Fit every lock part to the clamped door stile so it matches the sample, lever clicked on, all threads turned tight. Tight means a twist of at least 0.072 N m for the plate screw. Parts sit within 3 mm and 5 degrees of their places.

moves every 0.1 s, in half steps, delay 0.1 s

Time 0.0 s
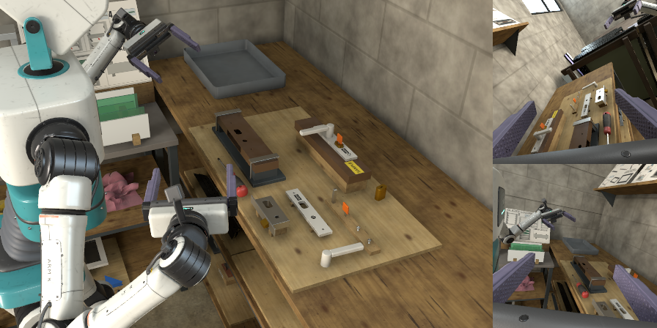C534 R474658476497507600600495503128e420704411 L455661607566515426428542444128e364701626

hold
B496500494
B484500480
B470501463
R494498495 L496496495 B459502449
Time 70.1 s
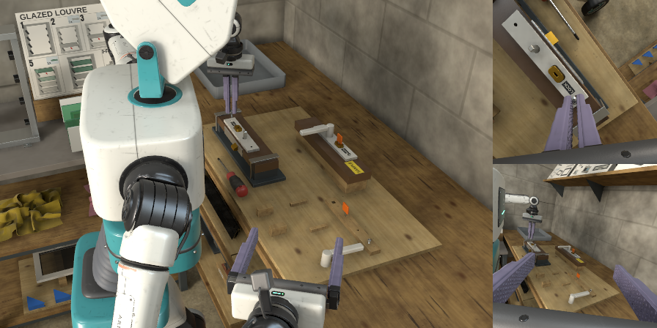C534 R520658428524507597597495476128e451704380 L488708625500600500401500514008e414649621

hold
L501500498
hold
L501502498502500507500
L501504498503500512500
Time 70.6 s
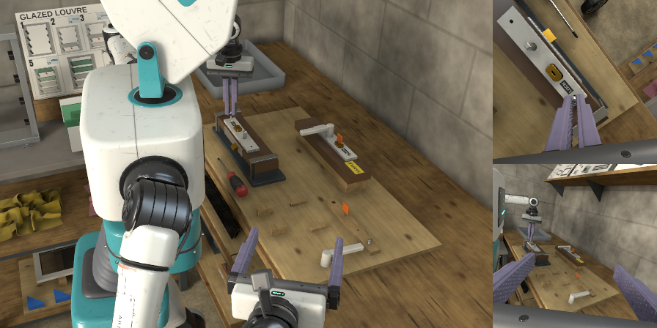C534 R520658428524507597597495476128e451704380 L488708625498600501401498514008e415648622

L501508498500500510500
L500510500
L500510500
L501510498
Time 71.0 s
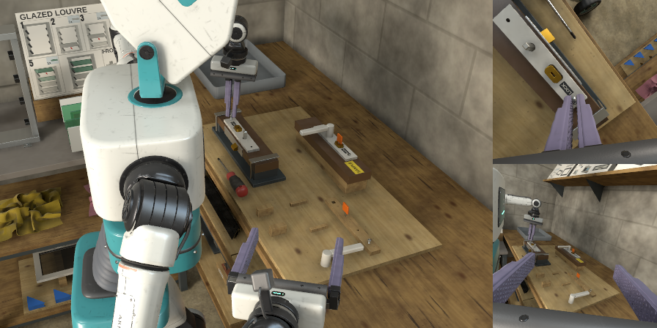C534 R520658428524507597597495476128e451704380 L489710625493600501401493514008e418648623

L501508498
L500508500
L500508500500500493500
L500508500500500487500
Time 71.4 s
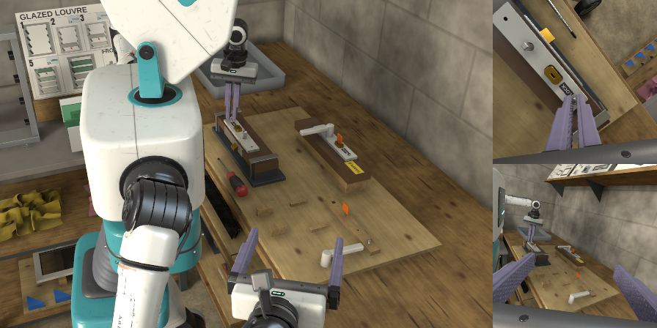C534 R520658428524507597597495476128e451704380 L489712625497600501401497514008e417648622

L500506500498500489500
L500506500e489512494
Le500506500
hold
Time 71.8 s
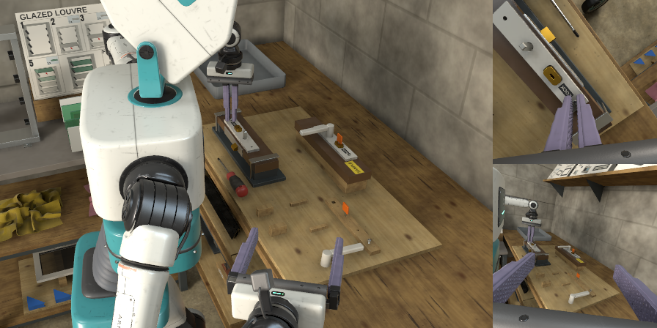C534 R520658428524507597597495476128e451704380 L489713625500600500401500514008e414649621

hold
hold
L500500500500542500500
L500500500500586500500
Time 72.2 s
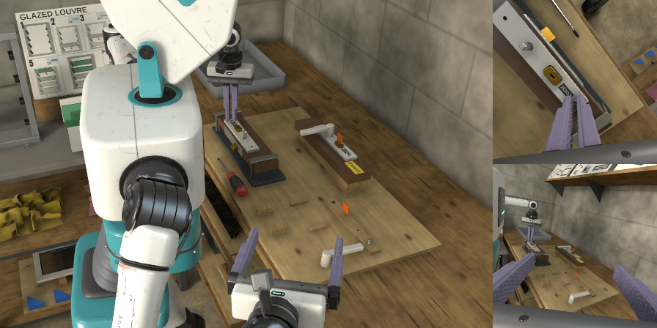C534 R520658428524507597597495476128e451704380 L489713625500600500404500527008e414649621

L500500500500602500500
L500500500500602500500e503502500
L500498500500602500500
L500498500500602500500
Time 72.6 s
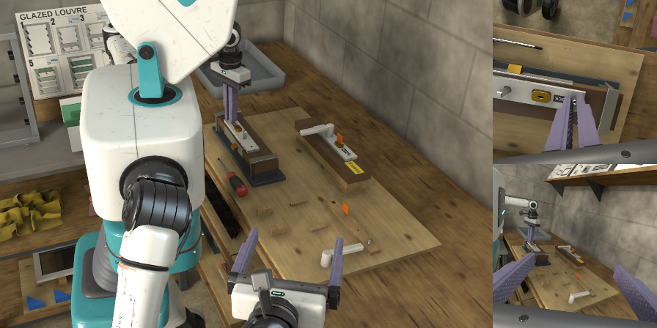C534 R520658428524507597597495476128e451704380 L489713625500600500460500592008e414649621

L501498498500602500500e503502500
L501498498500604500500
L501498498500604500500
L501498498500602500500
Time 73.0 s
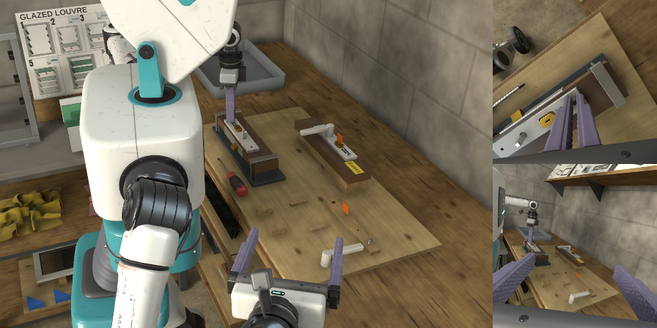C534 R520658428524507597597495476128e451704380 L489713625500600500537500593008e414649621

L501498498500602500500e498504499
L501498498500602500500
L501498498500602500500
L500498497500604500500
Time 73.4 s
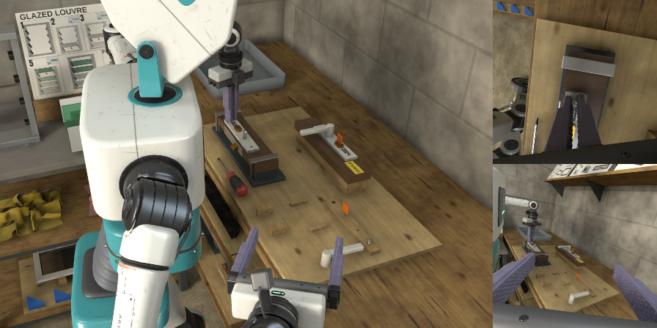C534 R520658428524507597597495476128e451704380 L489713625500600500592500539008e414649621

L500498497500604500500
L500498497498602499500e497506498
L500498497498602499500
L500498497500602500500
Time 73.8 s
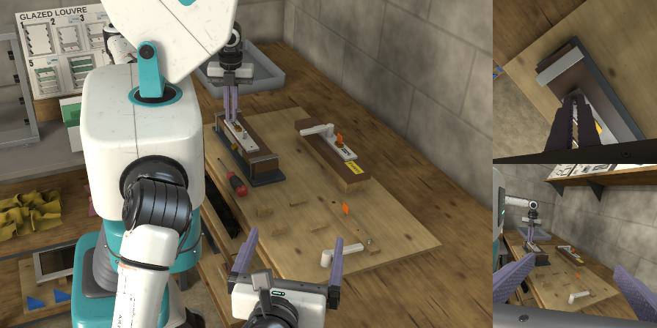C534 R520658428524507597597495476128e451704380 L489713625500600500593500462008e414649621

L500498497500602500500
L500496497500602500500
L500496497499602502500e503506500
L500496497499596502510
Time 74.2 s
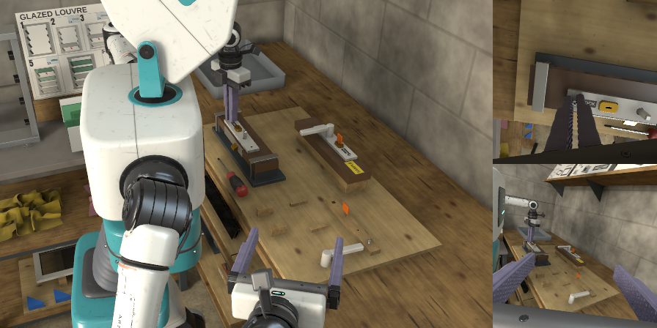C534 R520658428524507597597495476128e451704380 L489713625500600500547500412008e414649621

L500496497500560500507
L500496497500520500500
hold
hold
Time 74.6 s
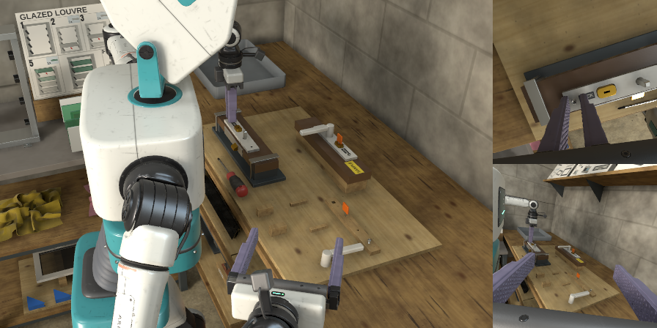C534 R520658428524507597597495476128e451704380 L489713625500600500522500403015e414649621

hold
hold
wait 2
L499500502500454500500
L499500502500408500500
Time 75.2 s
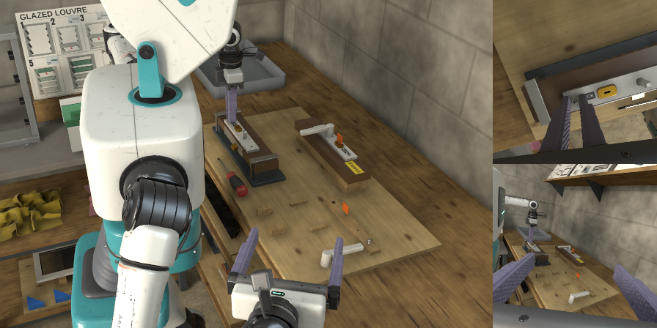C534 R520658428524507597597495476128e451704380 L489713625500600500546500411015e414649621

L500500500500394500500
L500500500500394500500e498504499
L500500500500392500500
L500500500500392500500
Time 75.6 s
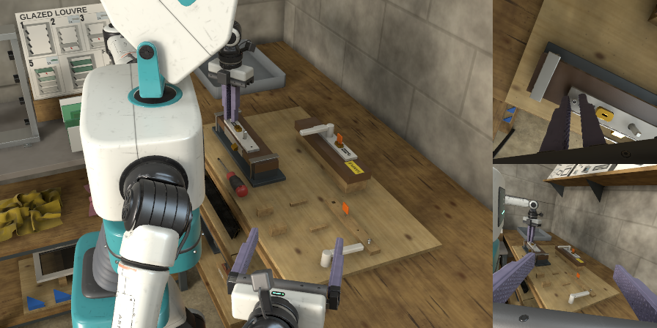C534 R520658428524507597597495476128e451704380 L489713625500600500593500463015e414649621

L500500500500394500500
L500500500500394500500e498504499
L500500500500392500500
L500500500500392500500
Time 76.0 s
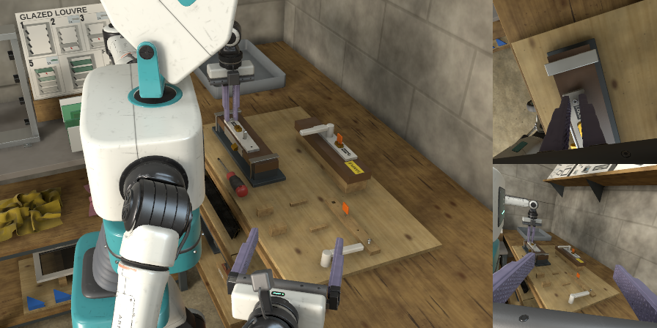C534 R520658428524507597597495476128e451704380 L489713625500600500585500553015e414649621

L498500499500392500500
L500500500500392500500e498504499
L500500500500394500500
L500500500500394500500
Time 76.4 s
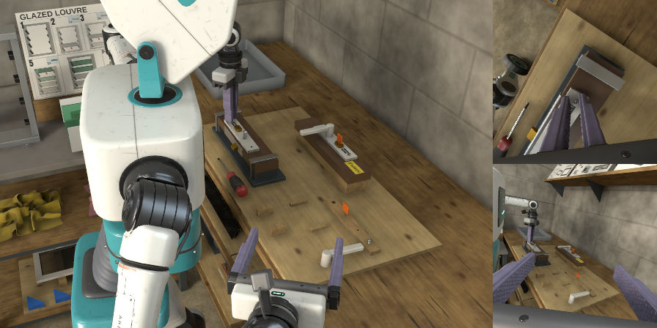C534 R520658428524507597597495476128e451704380 L489713625500600500519500598015e414649621

L500500500500392500500
L501500498500392500500e503504500
L501500498498392499500
L500500500498394499500
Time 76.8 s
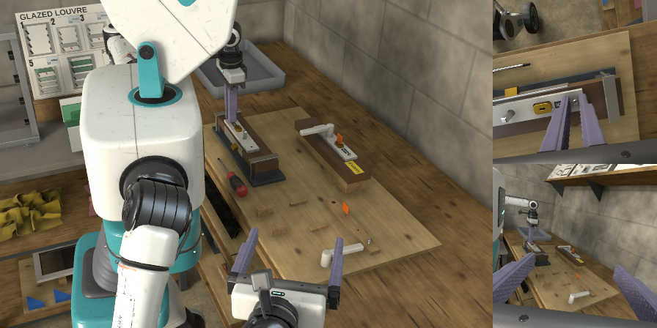C534 R520658428524507597597495476128e451704380 L489713625501600500440500580015e414649621

L499500502499394502500
L500500500500392500500
L500500500500392500500e501506498
L500500500500392500500
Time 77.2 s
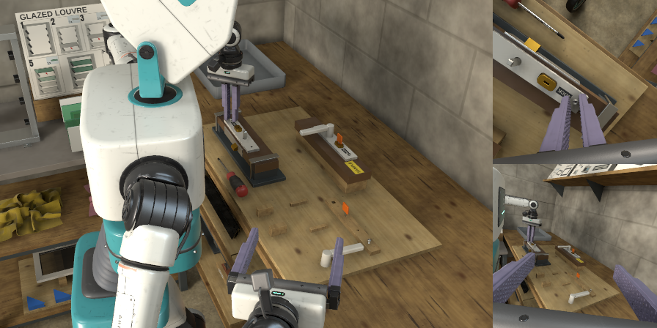C534 R520658428524507597597495476128e451704380 L489713625500600500402500521015e414649621

L502500501500392500500
L500502500500394500500
L500500500500394500500
L498500499500392500500e498506499
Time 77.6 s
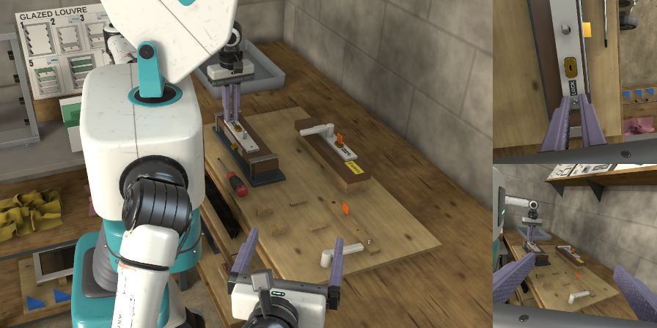C534 R520658428524507597597495476128e451704380 L489713625499600500425500434015e414648622

L500500500501392498500
L500500500501400498500
L500500500498440499500
L500500500498480499500
